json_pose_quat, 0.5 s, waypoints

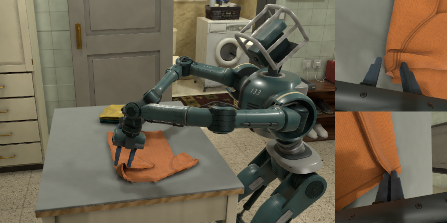R 644 -204 26, 73 3 -68, 68 2 74, 3. L 650 145 49, 25 0 -97, -97 -3 -25, 37. Base. Camera 724 1343 709, -18 -92 -36, -98 19 1
{"right": {"position": [0.644, -0.204, 0.026], "rotation": [0.277, 0.635, 0.660, 0.290], "gripper": 0.003}, "left": {"position": [0.650, 0.145, 0.049], "rotation": [0.088, -0.712, 0.691, -0.091], "gripper": 0.037}, "base": [0.000, 0.000, 0.000]}

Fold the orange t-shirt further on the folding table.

{"right": {"gripper": 0.005}, "left": {"position": [0.650, 0.145, 0.048], "rotation": [0.089, -0.712, 0.691, -0.091], "gripper": 0.031}}
